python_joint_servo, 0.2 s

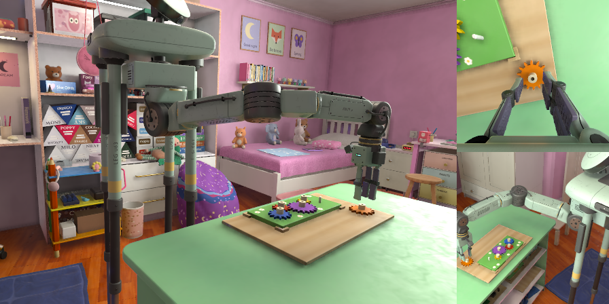R joints -19 101 -99 68 104 -86 88, 607 504 830, 0 -1 -100, 4 100 -1, 36. Torso joints 608. Base. Camera 1205 -309 1100, -86 48 -17, 48 88 4
arm.servo_j([-0.334, 1.769, -1.726, 1.192, 1.815, -1.509, 1.543])
arm.gripper.move(0.036)
torso.move(0.608)
base.move(0.000, 0.000, 0.000)

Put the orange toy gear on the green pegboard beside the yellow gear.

arm.servo_j([-0.330, 1.755, -1.731, 1.202, 1.803, -1.496, 1.550])
